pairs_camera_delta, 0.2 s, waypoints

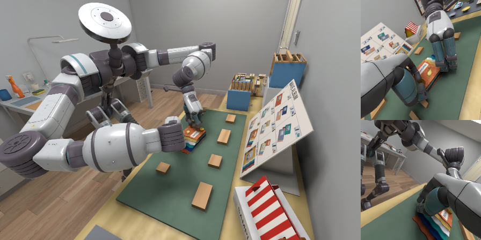R -31 78 763, 8 55 83, 1 -84 55, 4, tips 21 46 154, 29 71 155, 6 70 155. L 66 30 813, 8 86 51, -47 -42 78, 4, tips 28 -40 134, 27 -74 135, 9 -56 79. Camera 506, -7 -84 -53

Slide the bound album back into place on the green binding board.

R: position x=+1 y=+1 z=+0 rotation rx=+0.0 ry=+0.0 rz=-0.1 grip=+3 thumb thumb_x=-4 thumb_y=-3 thumb_z=+0 index index_x=+0 index_y=-1 index_z=+0 middle middle_x=+0 middle_y=+0 middle_z=+0 | L: position x=-1 y=+1 z=+1 rotation rx=+0.4 ry=+0.6 rz=+0.4 grip=-4 thumb thumb_x=+0 thumb_y=+1 thumb_z=+0 index index_x=+0 index_y=+0 index_z=+1 middle middle_x=+0 middle_y=+0 middle_z=+0
